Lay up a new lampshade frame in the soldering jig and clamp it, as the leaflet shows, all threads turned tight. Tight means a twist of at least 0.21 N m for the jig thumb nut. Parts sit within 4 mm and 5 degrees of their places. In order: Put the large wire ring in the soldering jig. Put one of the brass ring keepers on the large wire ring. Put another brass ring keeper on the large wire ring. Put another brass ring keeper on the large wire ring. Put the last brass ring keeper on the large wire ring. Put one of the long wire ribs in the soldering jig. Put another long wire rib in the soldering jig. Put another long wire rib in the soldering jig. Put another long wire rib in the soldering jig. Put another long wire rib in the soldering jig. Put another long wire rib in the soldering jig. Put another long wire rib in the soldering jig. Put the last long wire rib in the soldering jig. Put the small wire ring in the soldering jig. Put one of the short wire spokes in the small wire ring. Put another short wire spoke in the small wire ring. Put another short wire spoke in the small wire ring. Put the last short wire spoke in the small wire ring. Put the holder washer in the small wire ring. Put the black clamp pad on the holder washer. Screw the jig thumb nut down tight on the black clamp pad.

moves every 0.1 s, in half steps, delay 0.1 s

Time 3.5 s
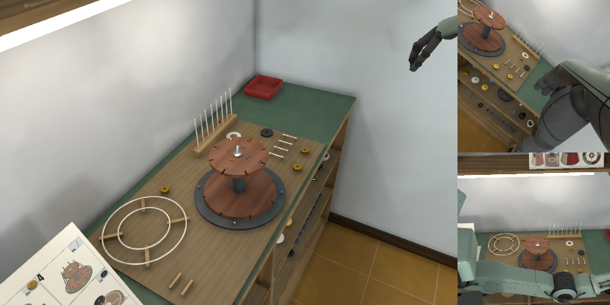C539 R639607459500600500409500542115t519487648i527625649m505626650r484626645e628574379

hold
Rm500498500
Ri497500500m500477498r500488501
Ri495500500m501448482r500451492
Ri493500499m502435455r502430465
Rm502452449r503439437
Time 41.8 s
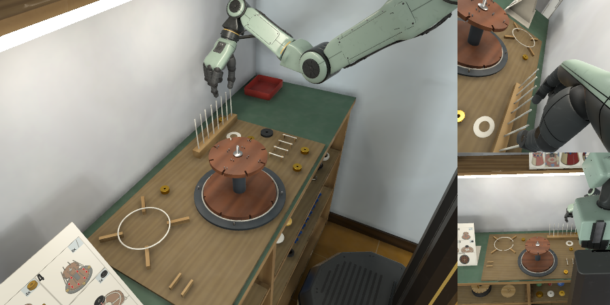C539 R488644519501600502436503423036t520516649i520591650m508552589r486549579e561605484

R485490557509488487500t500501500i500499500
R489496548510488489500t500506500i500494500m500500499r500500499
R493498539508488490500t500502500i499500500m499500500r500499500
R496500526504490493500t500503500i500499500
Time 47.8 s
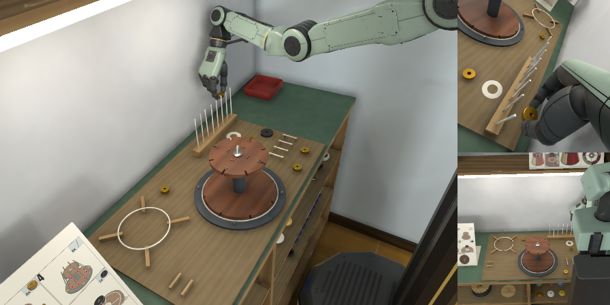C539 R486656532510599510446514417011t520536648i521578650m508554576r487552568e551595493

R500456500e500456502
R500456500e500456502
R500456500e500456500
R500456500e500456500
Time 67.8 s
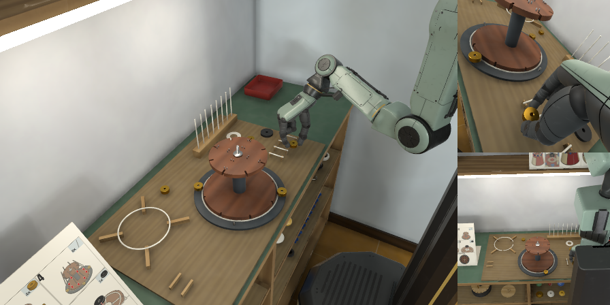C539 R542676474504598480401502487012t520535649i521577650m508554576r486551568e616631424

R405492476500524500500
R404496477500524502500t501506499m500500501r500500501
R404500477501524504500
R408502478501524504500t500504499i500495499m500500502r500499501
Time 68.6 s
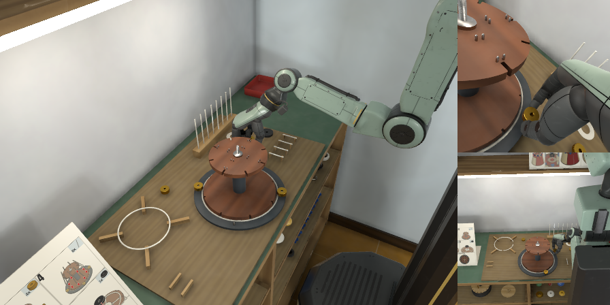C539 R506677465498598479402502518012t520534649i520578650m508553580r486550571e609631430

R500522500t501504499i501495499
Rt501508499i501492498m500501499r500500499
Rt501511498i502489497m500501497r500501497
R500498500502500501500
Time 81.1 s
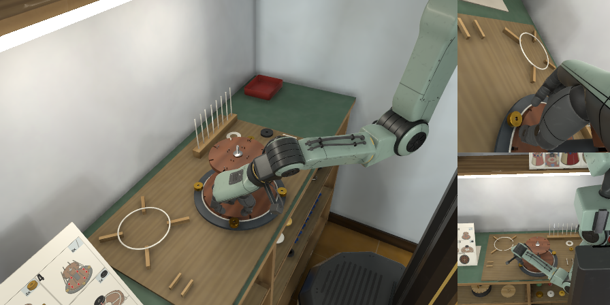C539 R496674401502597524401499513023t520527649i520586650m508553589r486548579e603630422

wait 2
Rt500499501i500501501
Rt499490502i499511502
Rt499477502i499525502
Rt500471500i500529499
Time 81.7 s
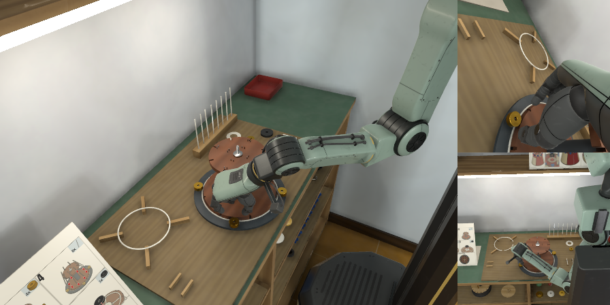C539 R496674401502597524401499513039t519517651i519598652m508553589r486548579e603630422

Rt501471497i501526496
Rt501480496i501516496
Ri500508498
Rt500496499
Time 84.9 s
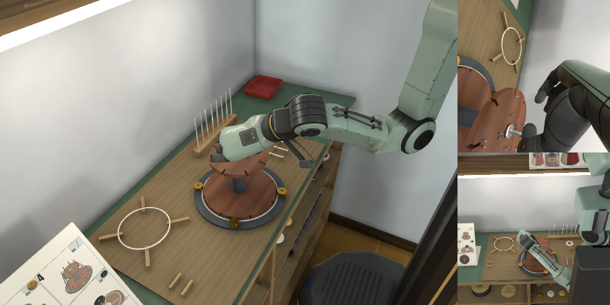C539 R498638426476565572407506463022t522526629i523581631m508553589r486548579e613631426

R498470585516472508500t500506500i500495500
R498476577512474507500t500507500i500496500
R497480573510476506500t500500501i500499499
R499482570510478508500t500499499i500496499m500500499r500500499
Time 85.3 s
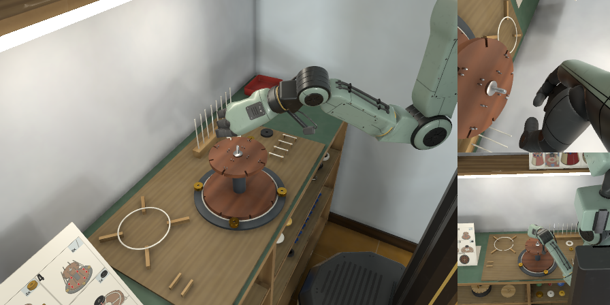C539 R496631445457557570417506445009t522535629i524575631m508553589r486548579e622631427

R499482570510480508500t500498500i500499500m500500501r501500500
R498484568508480506500t500503500
R498484568506480507500t500504500m500500501r500500501
R498486568506480507500t500505500
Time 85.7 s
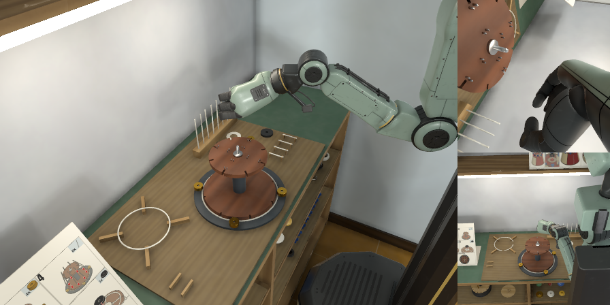C539 R496627460443550565427506432009t522535629i524573630m508553590r487548579e622631424

R497488569506480507500t500501499i500498499m500500499r499500500
R497488571506478507500t500499500i500500501
R497486573506478507500i500500501
R498488577506478507500t500502499i500498499m500500499r500500499
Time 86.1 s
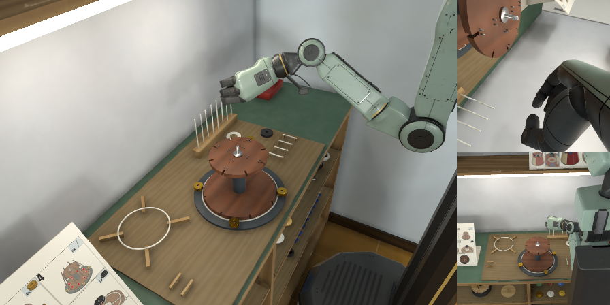C539 R495624475430544557439505421007t522537628i524573631m508553589r486548580e615631427

R498488585504476509500t500502500i500500499m500500501r501500500
R498486593504472509500i500501500m500500501
R496486602505470511500r500500501
R498486610503468512500
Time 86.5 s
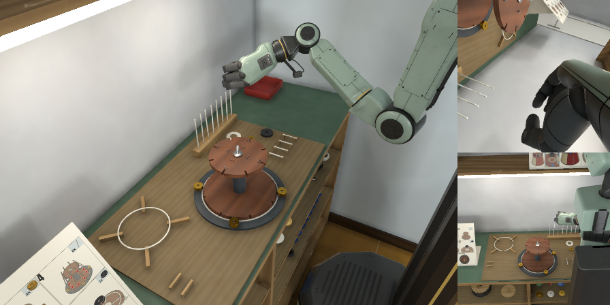C539 R494621493417536543456504410005t522539628i524573630m508552590r487548579e603630441

R499488605503468512500
R501488595500472510500
R500490584500474510500
R500492574500476510500
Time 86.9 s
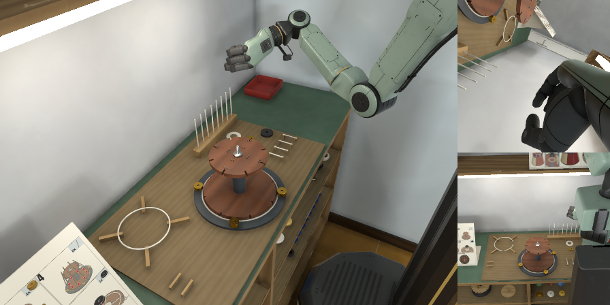C539 R494618514406527522478502403005t522539628i524574631m508553590r486548580e593622464

R500494568500478508500
R501494564500482506500
R501494555500484506500
R501496539499488504500
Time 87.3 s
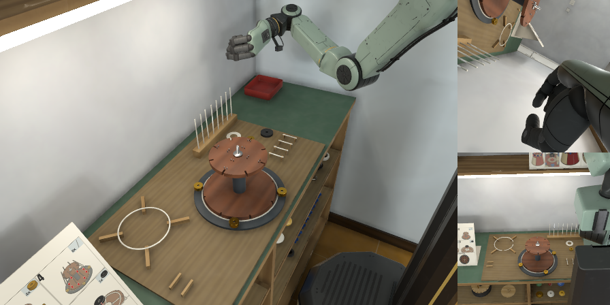C539 R494616529402520506494500400005t522539628i524574631m508553590r486548580e588611482

R502498516499494502500
R500500502
hold
hold
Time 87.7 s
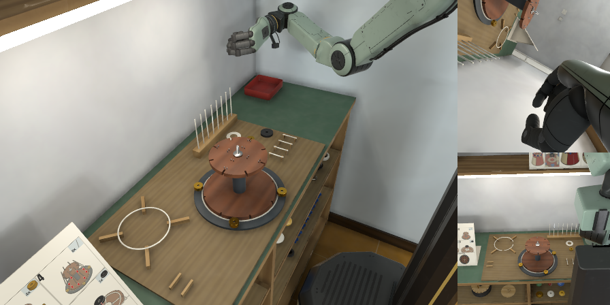C539 R494615532402518501499500400005t522539628i524574631m508553590r486548580e587608485

R500502500
R500508502e501510498
R500518500e500520500
R500528500e500530500
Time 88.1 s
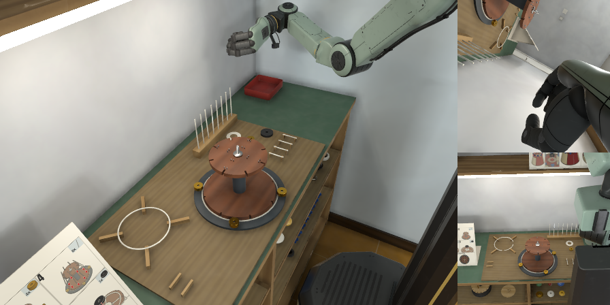C539 R494617532402518502498500400005t522539628i524574631m508553590r486548580e587610485

R500536500e500536500
R500544500e500542498
R500550500e501544498
R500552500e501544498
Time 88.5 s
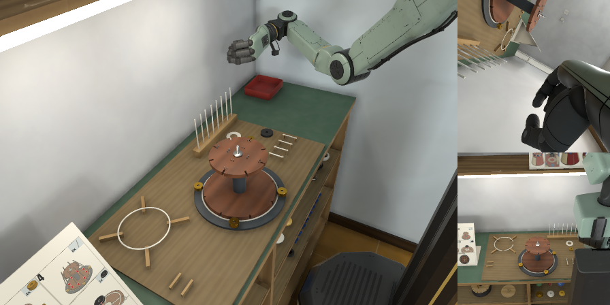C539 R494626532402518502498500400005t522539628i524574631m508553590r486548580e587619485

R500548500e500542498
R500540500e500542500
R500540500e500542500
R500540500e500542500
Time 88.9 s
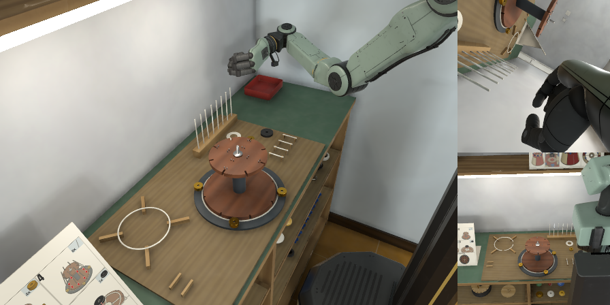C539 R494636532402518502498500400005t522539628i524574631m508553590r486548580e587628485

R500540500e500542498
R500542500e500542498
R500540498e500542498
R500540498e500542498
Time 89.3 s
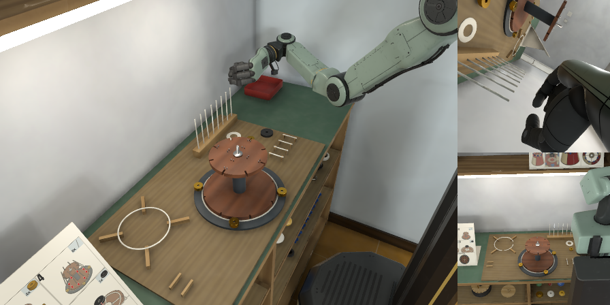C539 R494645532402518502498500400005t522539628i524574631m508553590r486548580e587638485

R500542500e500542500
R500544500e500542500
R500540500e500542500
R500540500e500542500
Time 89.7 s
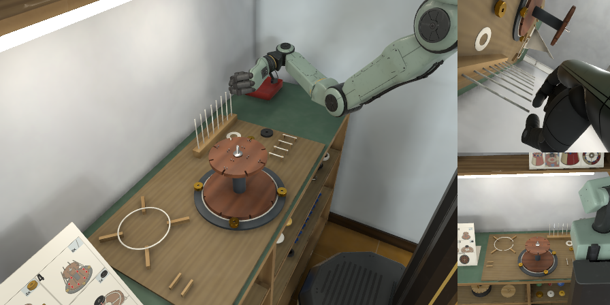C539 R494655532402518501498500400005t522539628i524574631m508553590r486548580e587647485

R500540500e500542500
R500542500e500542500
R500542500e500542500
R500542500e500542500
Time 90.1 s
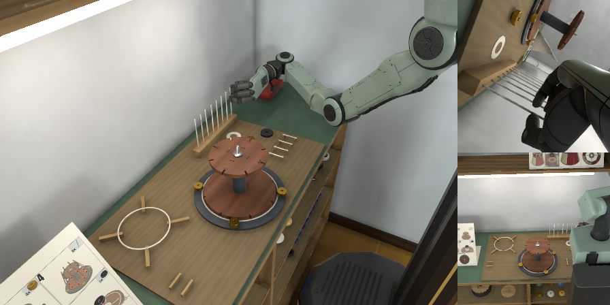C539 R494664532402518501498500400005t522539628i524574631m508553590r486548580e587656485

R500540500e500542500
R500540500e500542500
R500534500e500542500
R500526500e500538500
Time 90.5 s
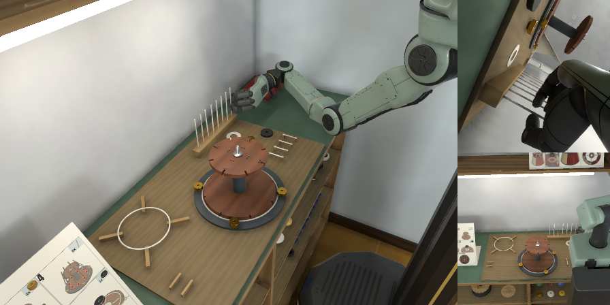C539 R494673532402518502498500400005t522539628i524574631m508553590r486548580e587665485

R500516500e500524500
hold
hold
hold
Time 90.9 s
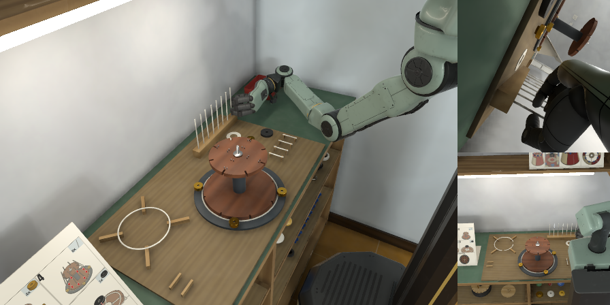C539 R494675532402518502498500400005t522539628i524574631m508553590r486548580e587668485

hold
Rt500502500i500498500
Rt500505500i500495500
hold
Ri501495500
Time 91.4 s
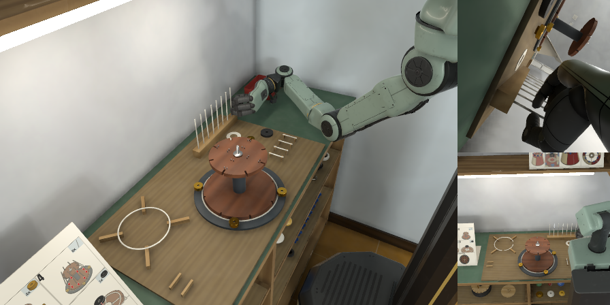C539 R494675532402518502498500400000t522543628i524570631m508553590r486548580e587668485

Rt500503500i501495500
Ri501495500
Rt500503500i500495500
Rt500504500
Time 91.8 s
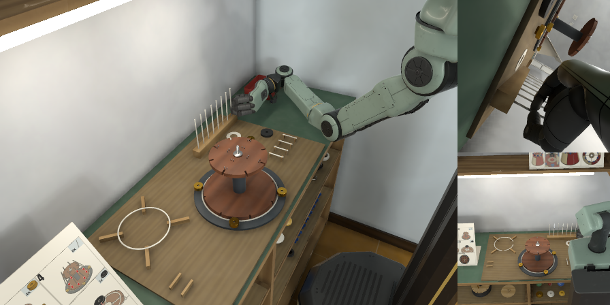C539 R494675532402518502498500400000t522545629i525565631m508553590r486548580e587668485

Rt500504500i500499500
Rt500501499i500498498m500500499r500500499
R500500500t500501498i501495497m500500497r500501497
Rm500499496r500500496
